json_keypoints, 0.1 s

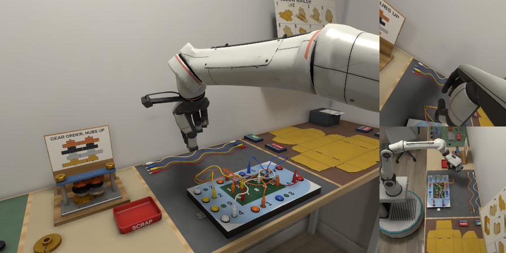R 675 3 133, 0 -17 -98, 96 -28 5, 7, tips 24 46 155, 25 87 157, 9 62 105, -14 57 94, -30 55 85. Base. Camera 90 313 419, 84 -44 -31, -48 -88 -3
{"arm": {"points": [674.9, 23.7, 250.7, 661.4, 6.6, 131.9, 687.7, -1.2, 133.2], "thumb": [24.1, 45.8, 154.9], "index": [25.2, 87.4, 156.7], "middle": [9.3, 61.7, 105.1], "ring": [-14.0, 57.0, 94.0], "little": [-30.2, 55.2, 84.8]}, "base": [0.0, 0.0, 0.000]}

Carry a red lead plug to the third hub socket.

{"arm": {"points": [704.4, 18.6, 236.1, 696.6, 20.9, 115.6, 723.3, 13.7, 116.9], "thumb": [24.1, 45.6, 154.9], "index": [25.1, 87.5, 156.7], "middle": [9.2, 61.7, 105.2], "ring": [-14.1, 56.7, 93.7], "little": [-29.8, 55.1, 84.8]}, "base": [-0.1, 0.1, 0.000]}
